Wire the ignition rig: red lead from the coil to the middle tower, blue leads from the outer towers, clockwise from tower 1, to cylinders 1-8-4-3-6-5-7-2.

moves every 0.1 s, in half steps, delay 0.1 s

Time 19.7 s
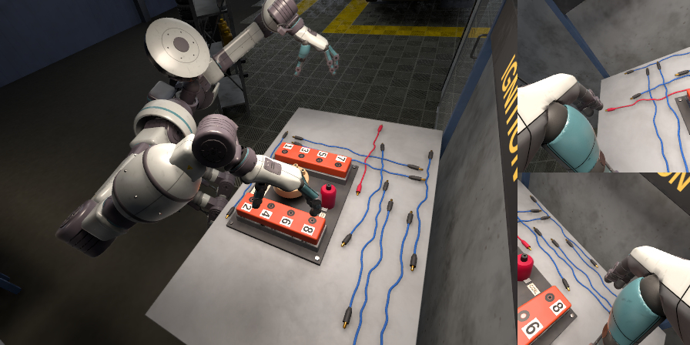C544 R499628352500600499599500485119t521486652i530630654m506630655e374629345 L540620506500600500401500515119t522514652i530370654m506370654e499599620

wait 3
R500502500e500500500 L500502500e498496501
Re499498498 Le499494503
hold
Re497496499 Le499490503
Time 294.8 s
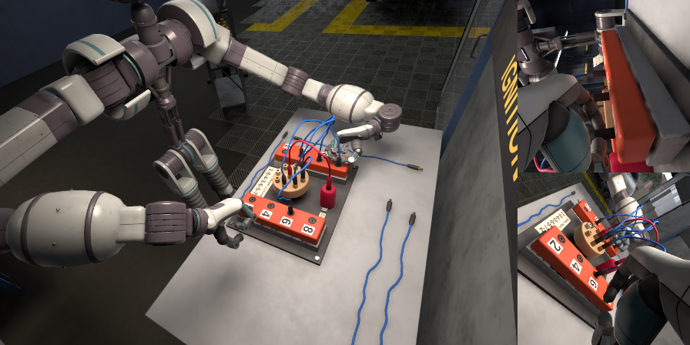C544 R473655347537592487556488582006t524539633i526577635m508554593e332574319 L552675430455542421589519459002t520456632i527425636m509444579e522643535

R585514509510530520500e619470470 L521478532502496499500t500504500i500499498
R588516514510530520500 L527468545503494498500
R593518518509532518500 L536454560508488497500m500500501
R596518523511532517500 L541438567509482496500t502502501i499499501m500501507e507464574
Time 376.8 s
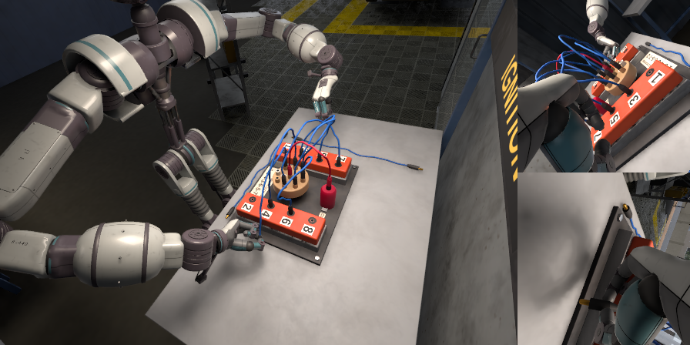C544 R480684360586551506476529592000t523545632i527573634m509555579e344594317 L548661481515591462549526583006t524461633i526423635m509446593e498600616

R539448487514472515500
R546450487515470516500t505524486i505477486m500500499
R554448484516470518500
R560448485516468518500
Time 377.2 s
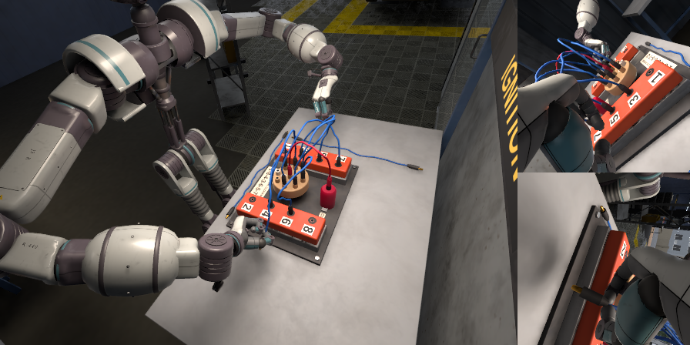C544 R487673359577557528456516588000t524549630i528568632m509556579e354595315 L548661480515591462549526583006t524461633i526423635m509446593e498600616

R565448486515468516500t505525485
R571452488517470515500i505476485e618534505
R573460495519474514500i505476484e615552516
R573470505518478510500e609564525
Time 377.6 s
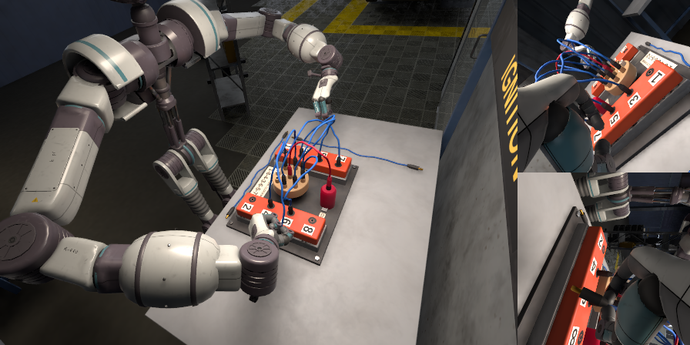C544 R499663357562561550437500577000t523549630i528568633m509556578e376600314 L548661481515591462549526583006t524461633i526423635m509446593e498600615

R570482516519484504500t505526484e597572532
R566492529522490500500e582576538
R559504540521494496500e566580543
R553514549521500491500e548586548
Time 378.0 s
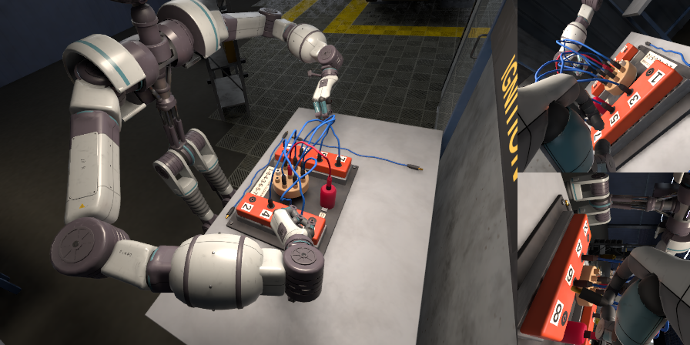C544 R513659361554554565429487569000t523549630i528568633m509556578e396614321 L548661481515591462549526583006t524461633i526423635m509446593e498600616

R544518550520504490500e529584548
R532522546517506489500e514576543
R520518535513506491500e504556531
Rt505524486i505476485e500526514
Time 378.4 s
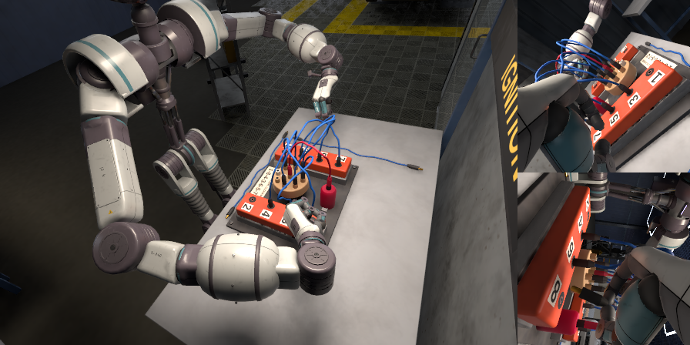C544 R522662371558541570429483568000t524549630i528568633m509556578e404631330 L548661481515591462549526583006t524461633i526423635m509446593e498600616

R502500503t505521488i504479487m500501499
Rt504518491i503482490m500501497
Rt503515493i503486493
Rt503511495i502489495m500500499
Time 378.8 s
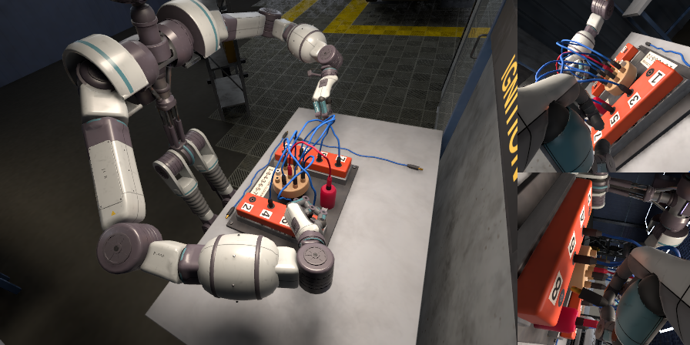C544 R522663372559539570429483569000t523549631i528568633m509557576e404634332 L548661480515591462549526583006t524461633i526423635m509446593e498600616

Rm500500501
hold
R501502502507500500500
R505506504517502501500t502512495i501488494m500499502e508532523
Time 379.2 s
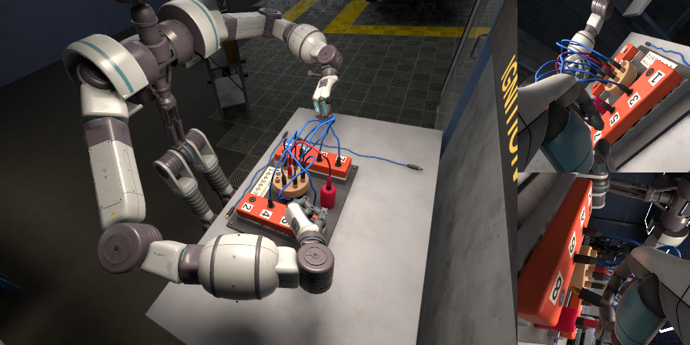C544 R522663372559539571429483569000t524549631i529568634m509557577e404634332 L548661481515591462549526583006t524461633i526423635m509446593e498600616

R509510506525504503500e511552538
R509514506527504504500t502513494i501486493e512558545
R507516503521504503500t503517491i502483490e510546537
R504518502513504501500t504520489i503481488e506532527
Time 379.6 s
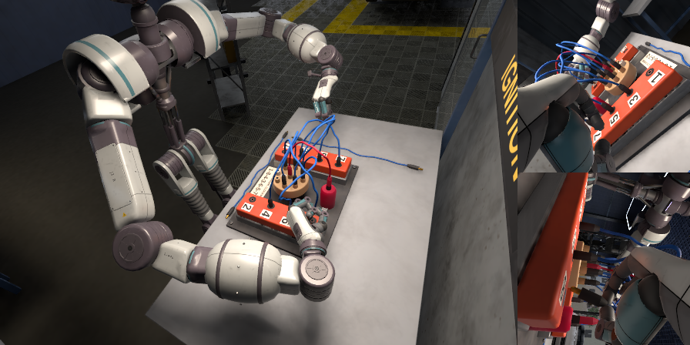C544 R524664373560528575431470566000t524549632i528568635m509556578e406642339 L548661481515591462549526583006t524461633i526423635m509446593e498600616

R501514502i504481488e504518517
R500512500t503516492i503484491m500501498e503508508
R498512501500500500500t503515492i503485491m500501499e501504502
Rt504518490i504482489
